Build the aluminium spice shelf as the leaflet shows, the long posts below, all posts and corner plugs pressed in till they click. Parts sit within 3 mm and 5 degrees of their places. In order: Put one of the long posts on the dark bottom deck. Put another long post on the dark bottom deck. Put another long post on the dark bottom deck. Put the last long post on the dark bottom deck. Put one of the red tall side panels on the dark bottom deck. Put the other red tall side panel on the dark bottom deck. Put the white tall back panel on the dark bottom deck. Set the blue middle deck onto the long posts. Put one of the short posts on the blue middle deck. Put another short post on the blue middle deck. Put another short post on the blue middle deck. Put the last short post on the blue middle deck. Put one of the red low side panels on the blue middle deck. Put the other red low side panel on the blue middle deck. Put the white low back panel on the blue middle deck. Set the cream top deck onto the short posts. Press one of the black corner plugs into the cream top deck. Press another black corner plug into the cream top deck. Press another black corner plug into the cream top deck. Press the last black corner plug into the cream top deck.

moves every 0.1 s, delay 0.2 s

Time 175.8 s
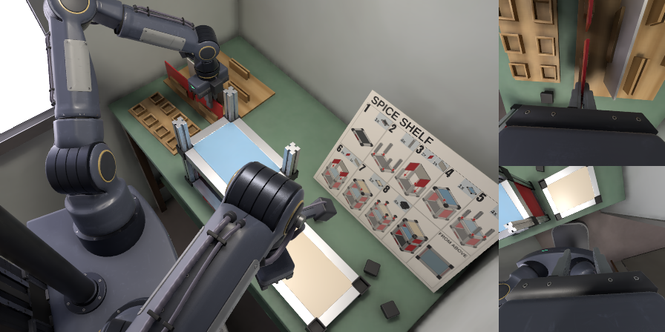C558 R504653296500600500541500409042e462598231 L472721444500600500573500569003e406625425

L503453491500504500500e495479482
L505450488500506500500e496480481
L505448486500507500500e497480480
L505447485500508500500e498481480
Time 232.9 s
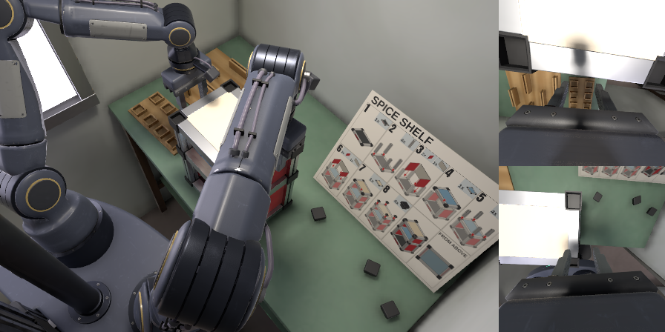C558 R508657349500600500575500434042e491594272 L466692412505600494427500432052e391611400

R484494484499496501500 L501549505497499497500
R485494486499496500500 L501549505498499497500
R488495488500497500500 L501541504498500497500
R491496490500498500500 L501532503e504520516
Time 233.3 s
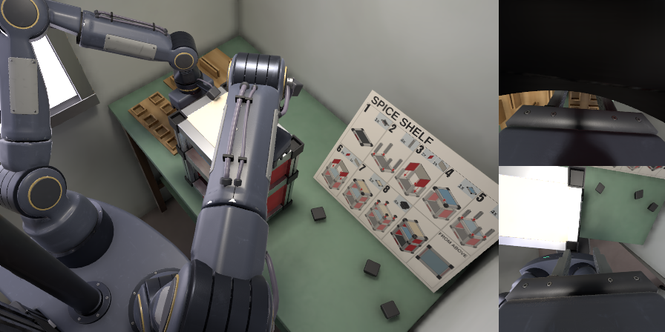C558 R502654342500600500579500439042e493596264 L467714414509599490427499431052e394620408

R493497493 L500519502499500499500e502514510
R495498495500499500500 L500511501
hold
hold
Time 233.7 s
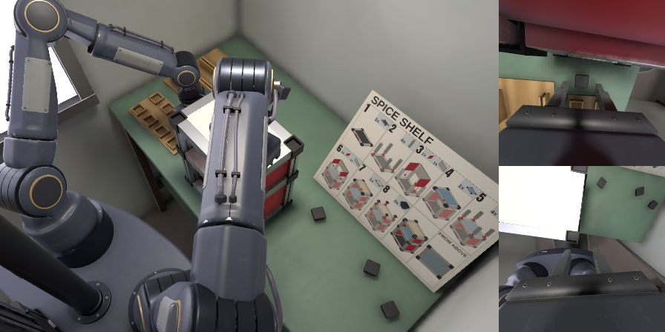C558 R498653339500600500581500441042e494598261 L467726416511599487427499431052e396626413

hold
hold
R499499499
hold
hold
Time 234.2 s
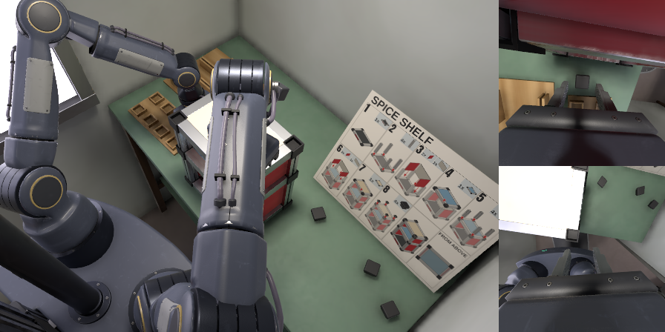C558 R498652339500600500581500441042e494598261 L468726416511599487427500431052e396626413

hold
L499505499500500499500
L499511499
L499518499
L499521499
L499519498
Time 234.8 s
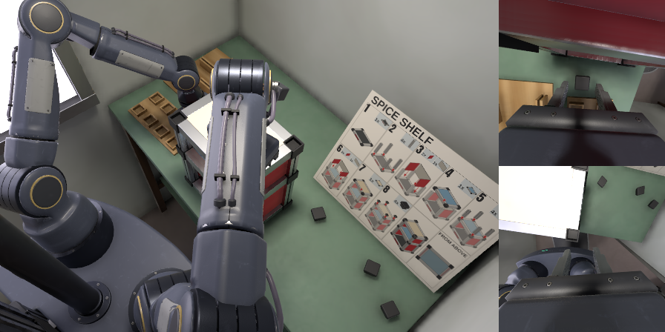C558 R498652339500600500581500441042e494598261 L467731416512598487427500431052e397628414

L499512499
L500505499
hold
hold
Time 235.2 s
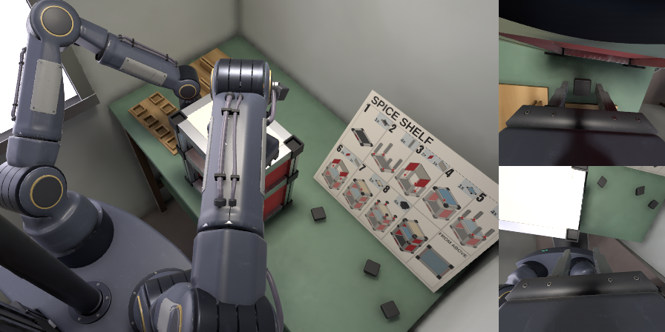C558 R498652339500600500581500441042e494598261 L467737416512598487427500431052e399631416

hold
L499499500500499500460
L499500500500499500460
L499500499500500500460
hold
L500499499501500500462
